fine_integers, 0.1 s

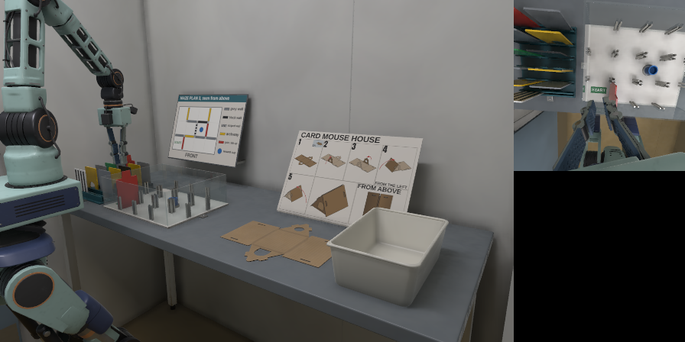R 351 108 182, 1 0 -100, 33 -94 0, 19. Base. Camera -366 -1081 427, 77 60 -23, 61 -79 -2
35080,10819,18168,30950,5324,168,1900,0,0,0

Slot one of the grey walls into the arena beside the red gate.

35205,12714,18296,30506,7800,94,1900,8,-11,0
